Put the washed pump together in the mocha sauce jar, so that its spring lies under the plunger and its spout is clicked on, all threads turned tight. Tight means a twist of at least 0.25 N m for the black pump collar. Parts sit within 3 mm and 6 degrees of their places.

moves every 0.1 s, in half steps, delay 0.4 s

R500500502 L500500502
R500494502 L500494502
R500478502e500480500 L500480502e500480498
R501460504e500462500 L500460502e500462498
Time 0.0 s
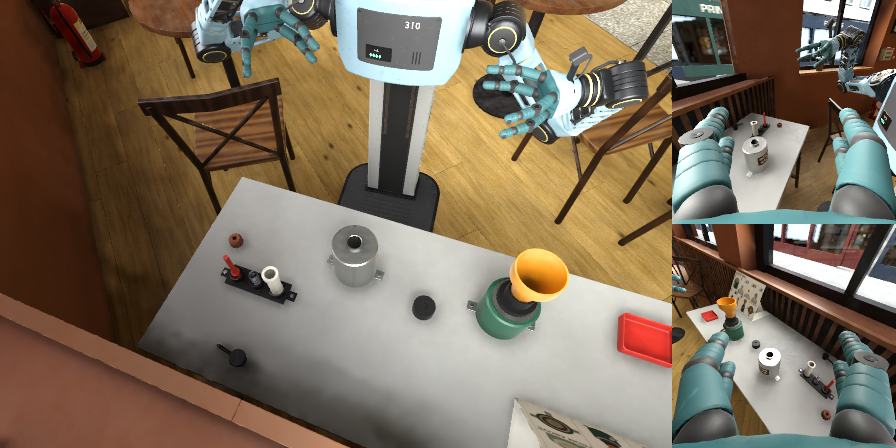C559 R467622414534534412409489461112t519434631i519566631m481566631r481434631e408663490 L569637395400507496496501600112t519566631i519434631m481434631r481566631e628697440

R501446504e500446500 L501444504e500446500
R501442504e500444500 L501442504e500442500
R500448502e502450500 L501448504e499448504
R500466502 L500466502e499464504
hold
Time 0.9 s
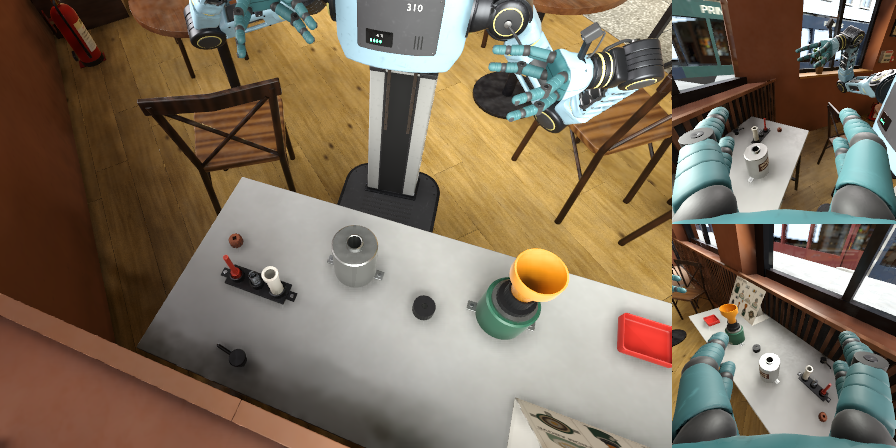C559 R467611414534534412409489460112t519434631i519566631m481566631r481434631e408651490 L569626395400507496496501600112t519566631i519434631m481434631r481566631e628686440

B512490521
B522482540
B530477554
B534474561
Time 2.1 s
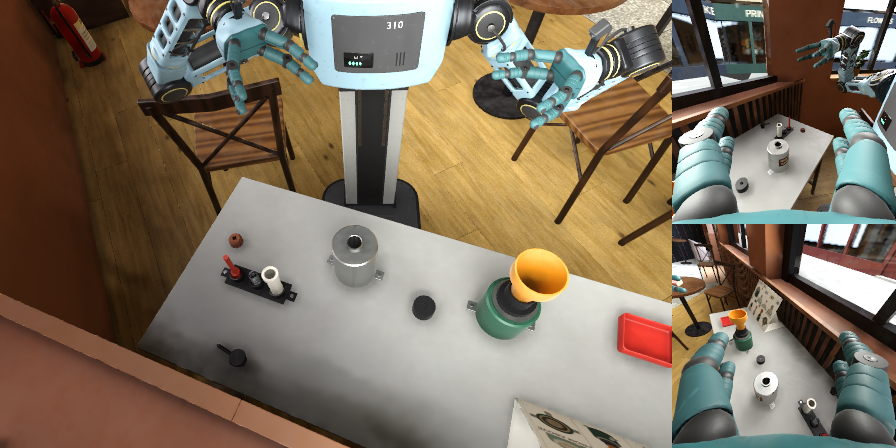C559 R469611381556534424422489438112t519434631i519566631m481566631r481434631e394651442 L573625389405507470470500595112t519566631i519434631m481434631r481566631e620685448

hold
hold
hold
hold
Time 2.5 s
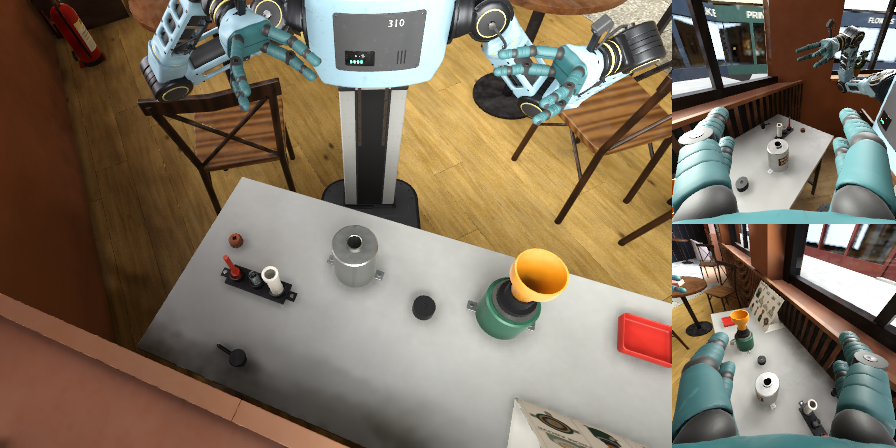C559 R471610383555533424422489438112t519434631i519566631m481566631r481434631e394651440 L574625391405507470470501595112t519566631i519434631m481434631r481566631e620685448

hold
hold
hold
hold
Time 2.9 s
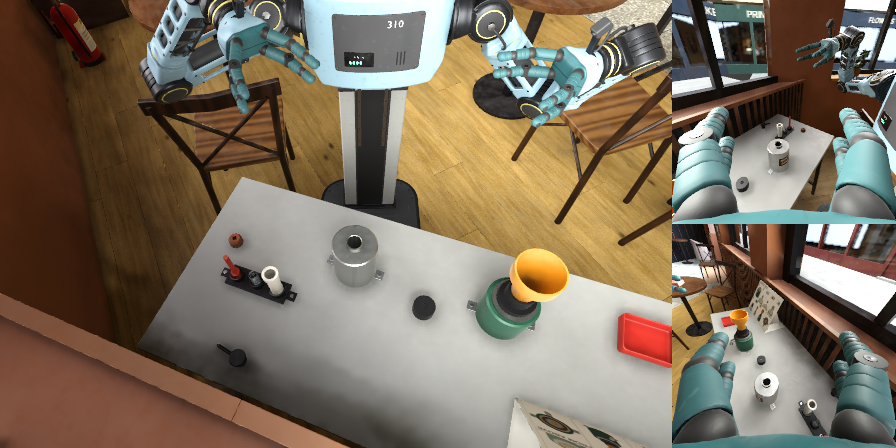C559 R470611382556534424422489438112t519434631i519566631m481566631r481434631e394651440 L574625390405507470470501595112t519566631i519434631m481434631r481566631e620685448

hold
R503500506502498498500
R516502510510494486500e500502502
R533504517522488470500e499506504
R553506528539480451500e499506506
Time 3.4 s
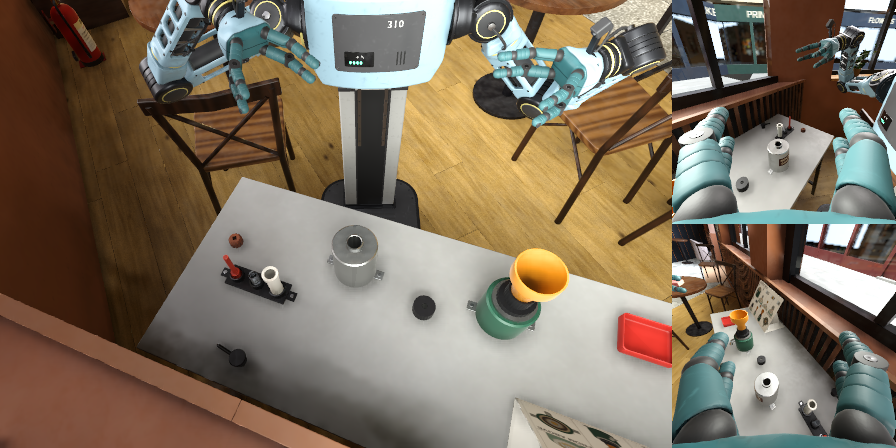C559 R470610382556534424422489438112t519434631i519566631m481566631r481434631e394651440 L574625390405507470470501595112t519566631i519434631m481434631r481566631e620685448

R569502542560474430500e499512508
R579490554583468408500e500516510
R579472562608464390500e500518514
R569448564636460373500e501524516
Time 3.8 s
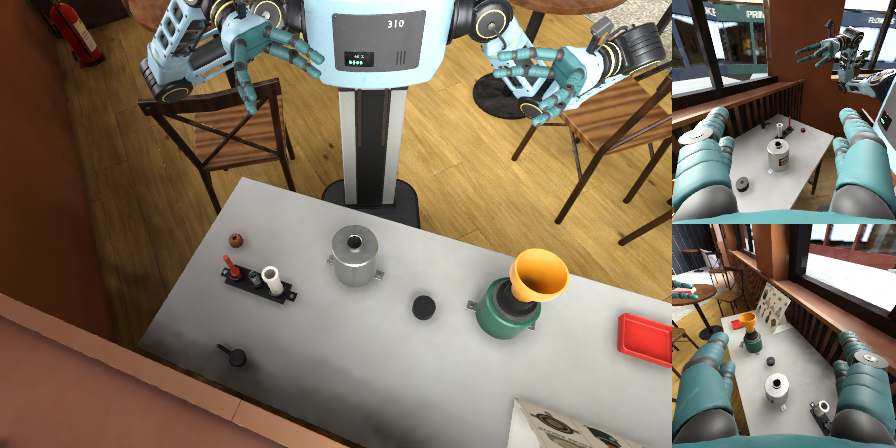C559 R472611383560533427423497436112t519434631i519566631m481566631r481434631e394651440 L574625390405507470470501595112t519566631i519434631m481434631r481566631e620685448

R544422550662458359500e503526520
R511400520691456348500e501528522
R472394474714452343500e502528524
R430408416733448335500e502528526
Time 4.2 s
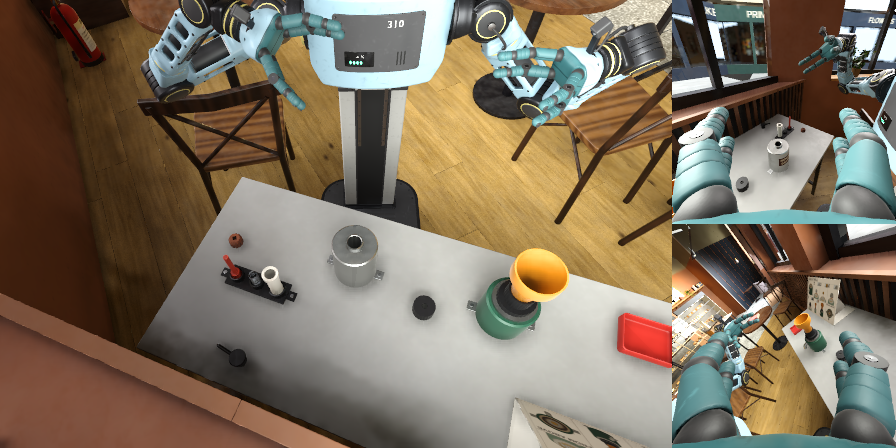C559 R487609392587522455453565440112t519434631i519566631m481566631r481434631e394653442 L574625390405507470470501595112t519566631i519434631m481434631r481566631e620685448

R394450357744446328500
R370518308749448319500
R361604285749454311500
R368692292745466307500e503524532
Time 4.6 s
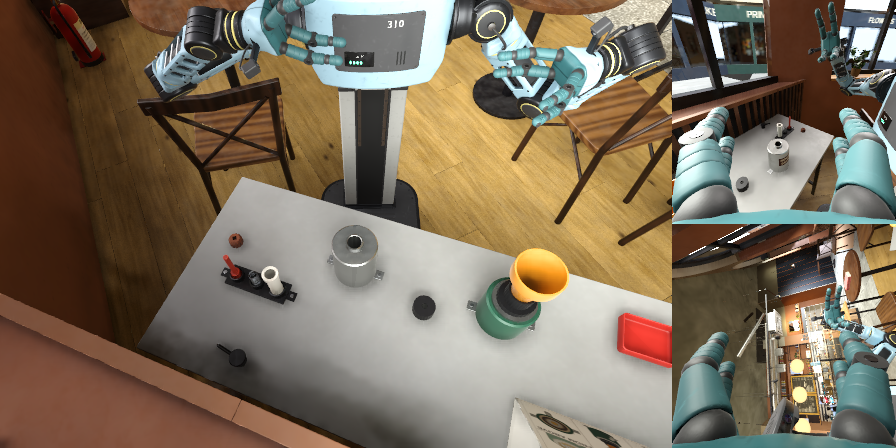C559 R490595397596481478524595520112t519434631i519566631m481566631r481434631e393656446 L574625390405507470470501595112t519566631i519434631m481434631r481566631e620685448

R386770328737484309500e501518532
R413820388726504318500e501516532
R436818453700524341500e511532529
R455780507666538374500e526556524
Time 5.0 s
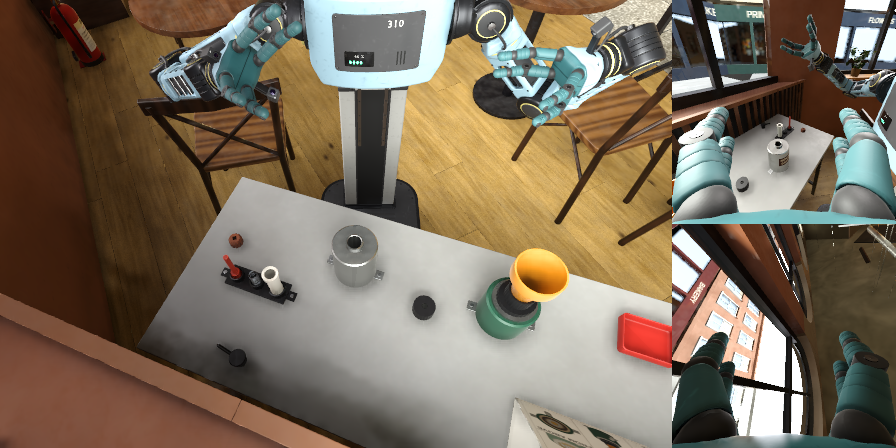C559 R468595364559450437528439574112t519434631i519566631m481566631r481434631e394660451 L574625390405507470470501595112t519566631i519434631m481434631r481566631e620685448

R468730543633542408500e538574522
R484686563611538432500e544576519
R495652570593532449500e543566517
R501618569577526459500e539554514
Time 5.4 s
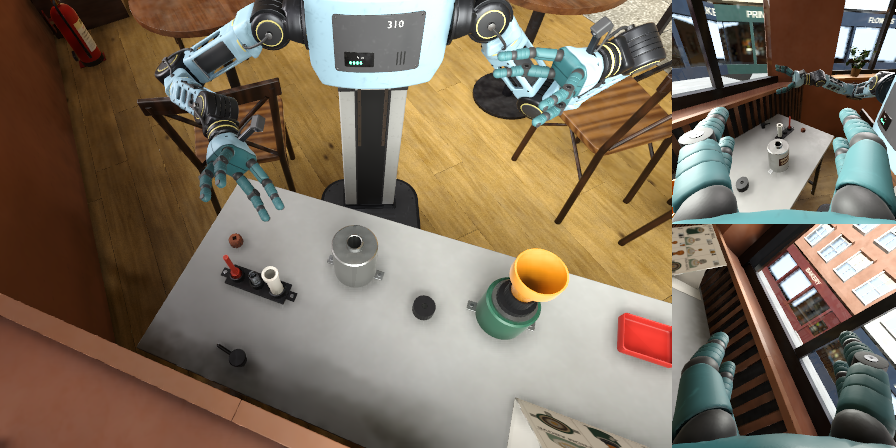C559 R453645345534510406441425470112t519434631i519566631m481566631r481434631e394663456 L574625390405507470470501595112t519566631i519434631m481434631r481566631e620685448

R503588560558520471500e532540511
R505556544540512482500e521526507
R504532528523506490500
hold
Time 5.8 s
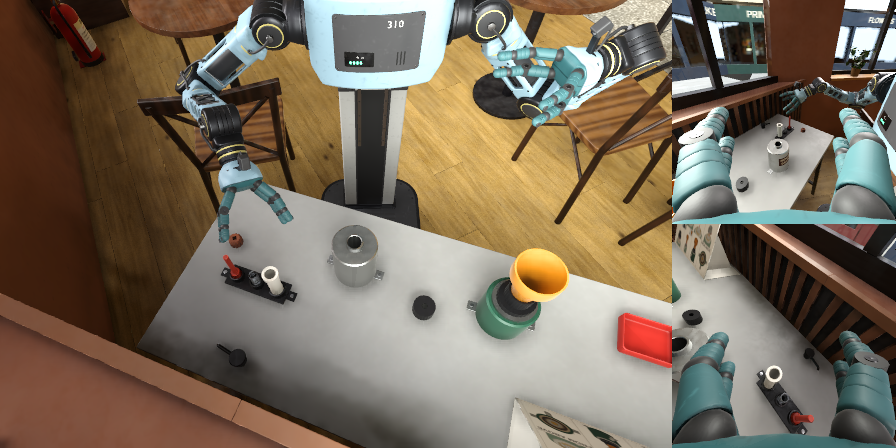C559 R450676354529553420413480456112t519434631i519566631m481566631r481434631e401675461 L574625390405507470470501595112t519566631i519434631m481434631r481566631e620685448

hold
hold
hold
hold
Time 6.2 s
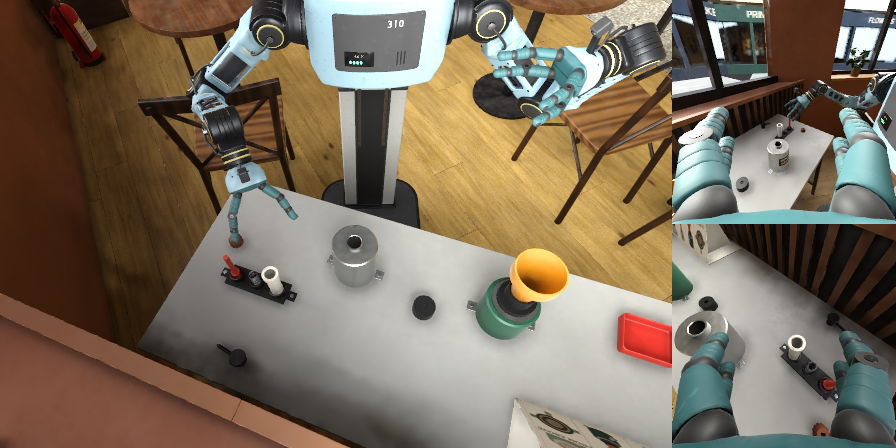C559 R450686361530566431408499460112t519434631i519566631m481566631r481434631e405680463 L574625390405507470470501595112t519566631i519434631m481434631r481566631e620685448

hold
hold
R499496504
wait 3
R499510484t500502500i500498500m500498500r500502500
R499522466t500512500i500488500m500488500r500512500
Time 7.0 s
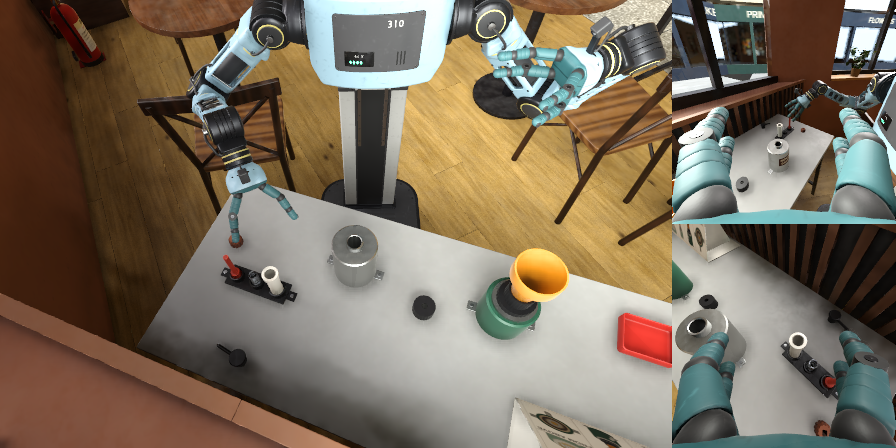C559 R450686361530567432408500460112t519434631i519566631m481566631r481434631e405681463 L574625390405507470470501595112t519566631i519434631m481434631r481566631e620685448

R497536444m500488500
R496544434t500511500i500489500m500489500r500511500
R496548434t500511500i500489500m500489500r500511500
R497546442t500511500i500489500m500489500r500511500
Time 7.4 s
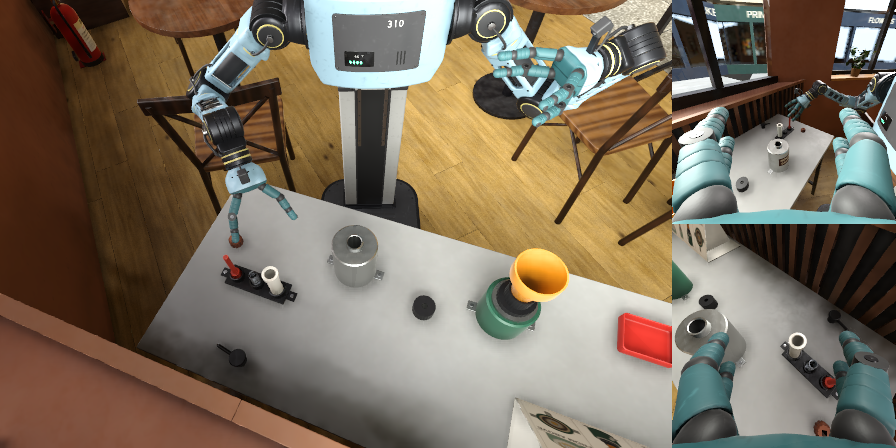C559 R450687360530567432408500460112t519435631i519565631m481565631r481435631e405681463 L574625390405507470470501595112t519566631i519434631m481434631r481566631e620685448

R497542456500502500500t500511500i500489500m500489500r500511500
R497536468t500511500i500489500m500489500r500510500
R499530482t500510500i500489500m500489500r500511500
R499522492t500504500i500491500m500491500r500509500
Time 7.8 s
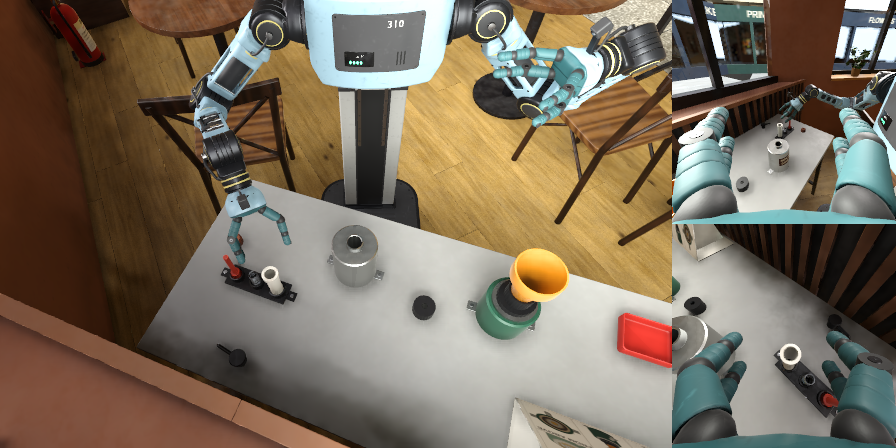C559 R450694350530567432409500460084t519451631i519551632m481551631r481449632e407682456 L574625390405507470470501595112t519566631i519434631m481434631r481566631e620685448

R500514500t500504500i500496500m500496500r500504500
Rt500502499
Rt500507499i500493499m500493499r500507499
Rt500501500i500499500m500499500r500501500
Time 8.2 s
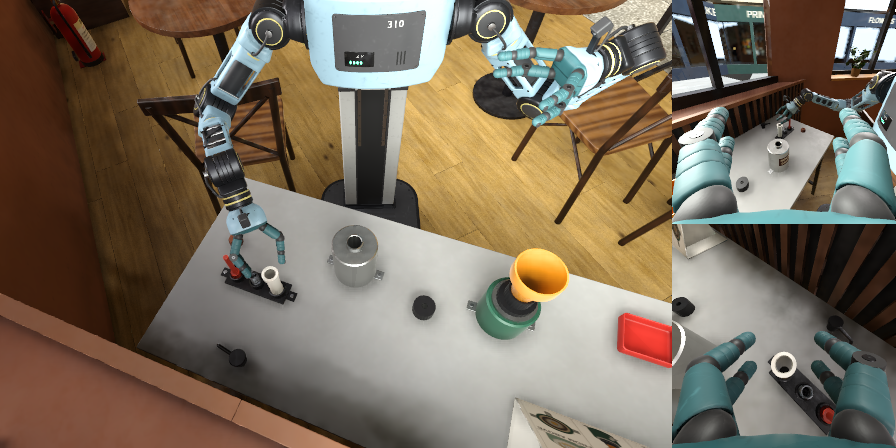C559 R449699344530567432408500460061t519463631i519540632m481540632r481460632e410684452 L574625390405507470470501595112t519566631i519434631m481434631r481566631e620685448

Ri500499500m500499500r500501500
Rr500499500
R502506498
R505518491
